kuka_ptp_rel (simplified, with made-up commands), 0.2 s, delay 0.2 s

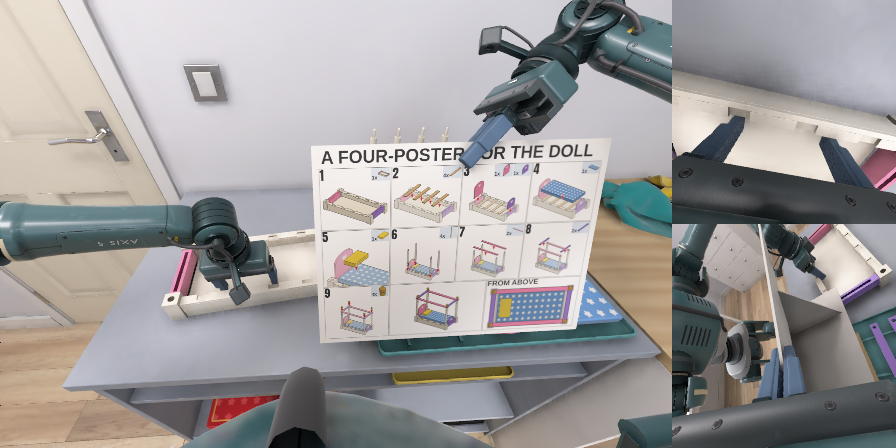R joints 105 57 -91 83 -33 98 -39, 429 -225 330, -33 68 -65, 87 -4 -49, 3. L joints 90 38 -108 108 -108 69 79, 462 139 44, 20 0 -98, -7 100 -1, 92. Torso joints 392. Base. Head -6 42. Camera 113 -9 507, 74 -7 -67, -10 -99 0

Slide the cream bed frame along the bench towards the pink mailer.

R: GRIP(1.0)
L: PTP_REL {A1 -0.21, A2 2.05, A3 -0.58, A4 5.15, A5 -2.07, A6 0.66, A7 1.91}
L: GRIP(91.4)
